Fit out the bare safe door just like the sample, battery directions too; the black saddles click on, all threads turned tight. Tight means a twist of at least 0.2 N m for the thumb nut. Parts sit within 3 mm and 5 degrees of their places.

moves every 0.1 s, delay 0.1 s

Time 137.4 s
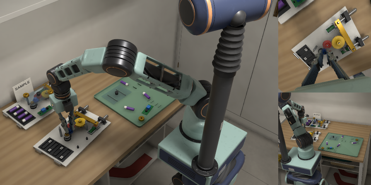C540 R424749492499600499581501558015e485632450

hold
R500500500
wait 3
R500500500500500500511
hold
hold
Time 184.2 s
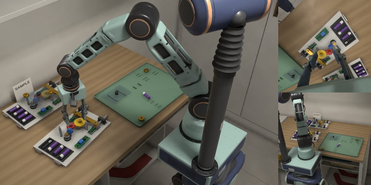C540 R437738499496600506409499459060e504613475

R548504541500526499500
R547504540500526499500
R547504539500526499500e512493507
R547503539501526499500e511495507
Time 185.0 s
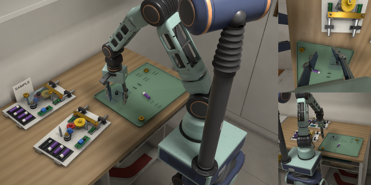C540 R478742535501600506408499538060e516608485

R548504540500526499500
R546504539501526499500
R547507540501527499500
R541510535500523499500e498510523
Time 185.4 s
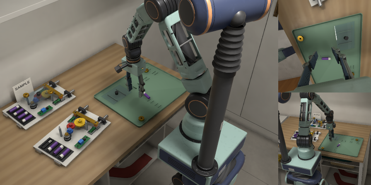C540 R499744553504600505430500572060e518610495

R529513525500516500500e495510519
R515512513501508500500
R507507505
hold
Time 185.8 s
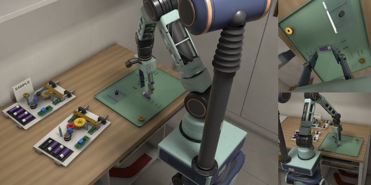C540 R508749561505600504443500582060e517613501

hold
hold
R500500500500501500500
hold
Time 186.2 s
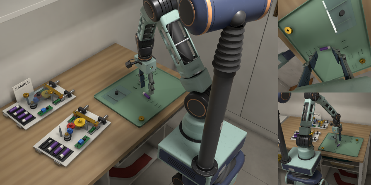C540 R508749561505600504443500582060e517613501

hold
R498507502
R497514503500501500500
R498516502
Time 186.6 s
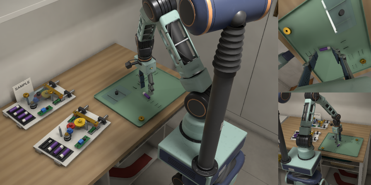C540 R507752561505600504444500583060e515615503

R500514500
R500510500
R500507500
R500504500
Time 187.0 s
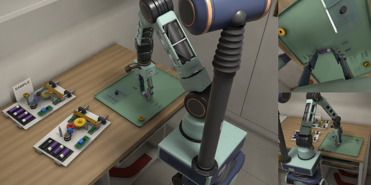C540 R507757561505600504444500583060e514617506

hold
R500500500
hold
R500500500500500500480
hold
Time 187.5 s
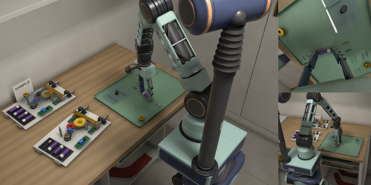C540 R507757561505600504444500583059e513618506

hold
hold
hold
hold
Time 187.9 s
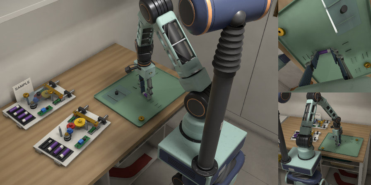C540 R507757561505600504444500583049e513618506

R500498500
R500490500
R498480499500501500500
R489468492500504500500
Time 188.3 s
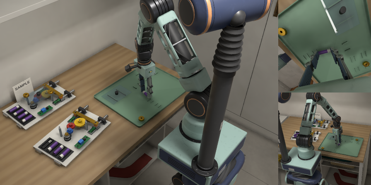C540 R507753561505600504445499583049e515615503

R477461483500507499500
R463469472500511499500
R452482466500515500500
R447491462500517500500e481501470
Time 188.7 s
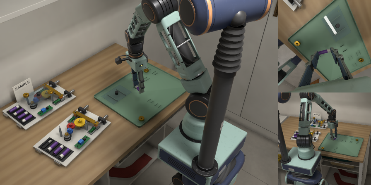C540 R492739550506600503459499591049e514610489

R447496461500517500500e479505472
R446498460500517500500e479508475
R447498461499517501500e481509477
R446498461499517501500
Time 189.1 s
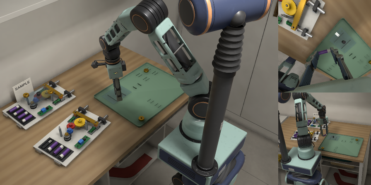C540 R468738532507600501484500599049e505613477

R446498461500517501500
R447499461500517501500
R447499461500517501500
R446498462500517501500e478519478
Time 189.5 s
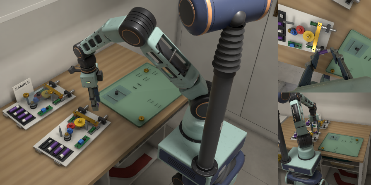C540 R445737514507600500510500599049e496619467

R447498462500517501500e478522479
R447498461500516501500e479523482
R447499462500516501500e479525485
R447502462500517501500e478529487
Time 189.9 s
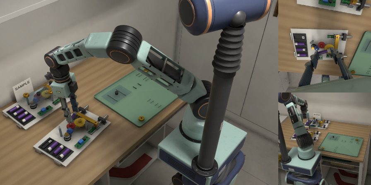C540 R421736497507600498535499594049e486630458

R449507463499517501500e477534490
R454521467499515502500
R464534475500511502500
R479533486500506501500
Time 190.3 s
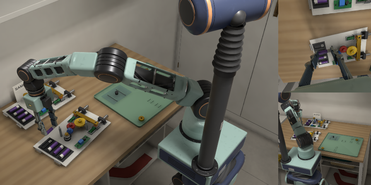C540 R402744482506600497554499584049e475647455

R492523496500503501500
R499511501
hold
R500500501
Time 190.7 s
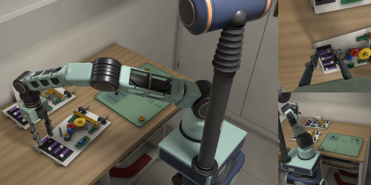C540 R400751480505600496557500582049e474651455

hold
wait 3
R500501500
R501503499499499500500
R502504498
